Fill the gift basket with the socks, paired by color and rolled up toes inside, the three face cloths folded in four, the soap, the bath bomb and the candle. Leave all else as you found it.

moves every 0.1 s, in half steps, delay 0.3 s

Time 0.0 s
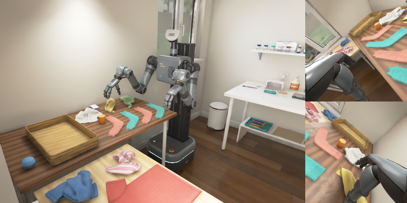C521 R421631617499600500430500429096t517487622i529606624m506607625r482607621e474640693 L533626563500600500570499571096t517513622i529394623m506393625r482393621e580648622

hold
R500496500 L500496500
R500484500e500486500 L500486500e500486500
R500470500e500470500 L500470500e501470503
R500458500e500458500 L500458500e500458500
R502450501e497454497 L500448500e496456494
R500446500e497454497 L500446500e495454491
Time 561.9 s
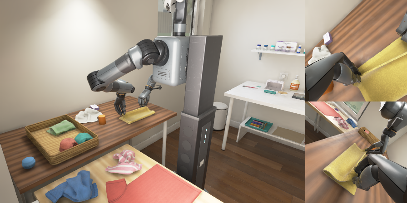C521 R485652610501600498434499425000t516542621i524556624m506556623r487553621e577565632 L447653575530590468564456436000t516461625i524448625m506449627r487453621e429567490

hold
hold
hold
R496502505499500497500 L494502504501500498500
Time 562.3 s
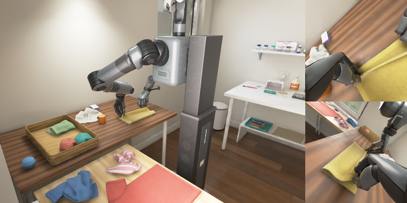C521 R484653610502600497434500425000t516542621i524556624m506556623r487553621e576566632 L447654575530590468564456436000t516461625i524448625m506449627r487453621e430567491

R492502510496500494500 L490504509499500497500
R489502513494500493500 L489504513499500497500
R489504511494498493500 L489504513499500497500
R493506508494498493500 L490504509
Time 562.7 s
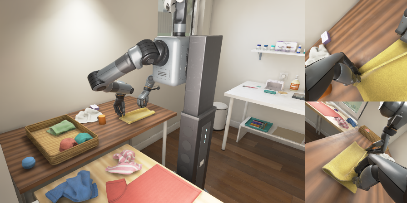C521 R484653611504600497434500425000t516542621i524556624m506556623r487553621e576566632 L446654576531590468563456436000t516461625i524448625m506449627r487453621e430567491

R493506506494500493500 L493506506499500497500
R496508505495500491500 L497506503
R499508504494500493500 L497506501
L497504501
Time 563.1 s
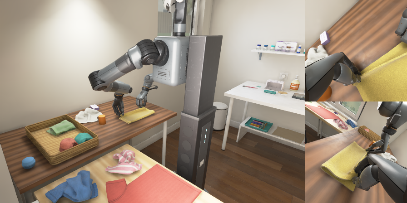C521 R482654613509599492435500424000t516542621i524556624m506556623r487553621e571567632 L444655578533589467562454437000t516461625i524448625m506449627r487453621e430568493

R499500502
hold
hold
R497500501501500498500 L499498502498500499500
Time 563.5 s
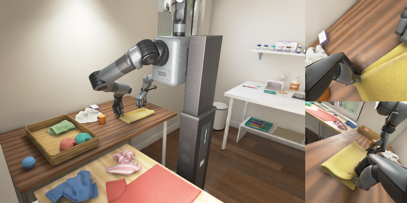C521 R482656613512599489434500425000t516542621i524556624m506556623r487553621e568569631 L443656578533588467562453437000t516461625i524448625m506449627r487453621e430568494

R494500504 L497498503
R493500508 L496498505
R493500506 L496500505
R497500503 L499500504499500502500
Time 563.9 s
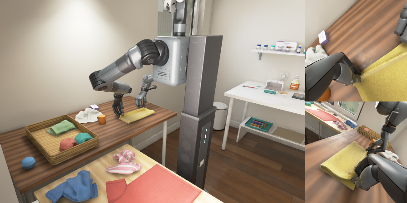C521 R481655614513599489434500425000t516542621i524556624m506556623r487553621e567569631 L443656579534588467562453437000t516461625i524448625m506449627r487453621e430568495

hold
hold
hold
R502500501t502506498 L498498499t502482493i499510496m500507496r500499500
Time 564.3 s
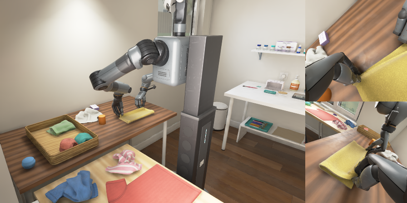C521 R480656615513599489434500425000t516542621i524556624m506556623r487553621e566569631 L443656579533588466562453438000t516461625i524448625m506449627r487453621e430568495

R503498503 L498498499502500501500t501487496i499506498m500504497r500498500
R503498503t502502500i500497499m500501500r500502500 L498498499t501499498i500495500m500495498r499493499
R503498503501500503500t501495501i500502500m500503501r499506500 L498498499502500501500t500498499i500500499m500499498r500495500
R505500504t501489502i501507501m500506501r499508500 L497498501t500503499i501493500m500494499r499492500
R505498504501502503500t501490502i500505501m500504501 L497498501501500503500t500501499i500499498m500498499r500497500
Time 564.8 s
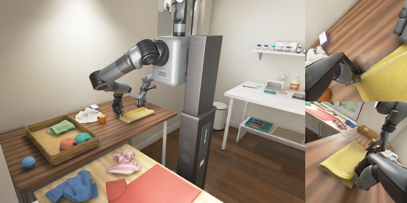C521 R480655615513599489434500425000t516542621i524556624m506557623r487553621e566569631 L443656579533589467562454437000t516461625i524446626m506447626r487450621e430568495

R503498503t500489502i501508501m500507501r499508500 L499496502503500503500t500507499i501494498m500492499r499493500
R503498503501500503500t500496501i500503500m500503500r500504500 L499496502t500503500i500499499m500498500r500497500
R504496501503500503500t500493500i501506500m500507500r499507500 L497496501505500504500t500507500i501494500m500494500r499493500
R504492501505500504500t500499500i500501500m500501500r500502500 L495494502507500505500i500496501
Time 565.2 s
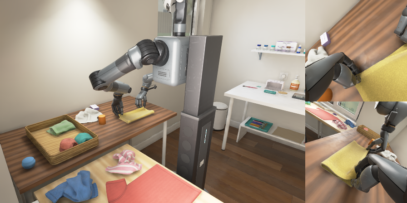C521 R481655616511599490434500425015t517531623i525563625m506562624r486562621e568568631 L442655580531590468563455436005t517463623i524442624m506442624r487443621e430568494

R504492501505500504500t500494500i501506500m500506500r499506500 L497492503507500505500t500509500i501491500m500491500r499490500
R504492501505500504500t500498500i500502500m500501500r500502500 L494492504506500507500t500503500i500498500m500497500r500497500
R505492504505500504500t500493500i501507500m500507500r499507500 L494492504506500507500t500506500i501494500m500494500r499493500
R506490502502500505500t500499500i500501500m500501500r500501500 L495490502508500507500t500503500i500498500m500498500r500498500
